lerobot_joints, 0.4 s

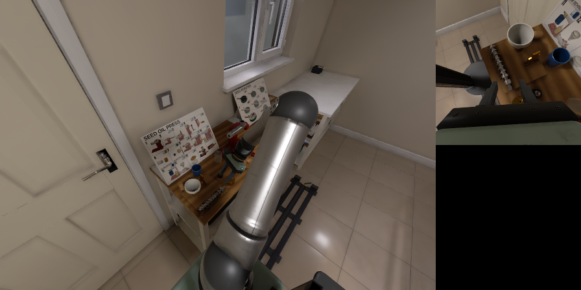R joints 84 39 28 114 10 52 44, 302 -297 936, 18 51 -84, 94 -34 0, 46. Torso joints 579. Base. Head -47 42. Camera -11 88 1597, 50 -54 -67, -73 -68 0
{"j1.pos": 84.4, "j2.pos": 39.4, "j3.pos": 28.1, "j4.pos": 113.9, "j5.pos": 9.8, "j6.pos": 52.3, "j7.pos": 44.1, "grip.pos": 42, "t1.pos": 578.7, "forward.pos": 0.0, "left.pos": 0.0, "turn_left.pos": 0.0, "pan.pos": -47.1, "tilt.pos": 42.1}

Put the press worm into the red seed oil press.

{"j1.pos": 78.2, "j2.pos": 45.7, "j3.pos": 27.9, "j4.pos": 114.2, "j5.pos": 1.7, "j6.pos": 52.2, "j7.pos": 37.1, "grip.pos": 42, "t1.pos": 578.8, "forward.pos": 0.0, "left.pos": 0.0, "turn_left.pos": 0.0, "pan.pos": -47.1, "tilt.pos": 42.1}
